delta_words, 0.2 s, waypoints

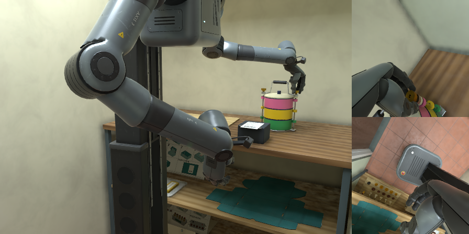R 157 358 880, 46 36 81, -38 91 -18, 35, tips 17 21 124, 26 72 125, 6 73 124, -15 73 121. L 593 196 1490, -5 100 3, -78 -2 -62, 20, tips 15 -28 124, 25 -65 125, 6 -63 125, -14 -43 57. Base. Camera 1244, 0 21 98, 100 1 0

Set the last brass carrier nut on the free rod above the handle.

R right 1 near 1 tipaway 0 close 1t500500500i500500500m500500500r500500500 L right 2 down 2 near 2 tipaway 6 ccw 25 tipleft 7 open 2t500503500i500499500m500500499r500500500 B500500500
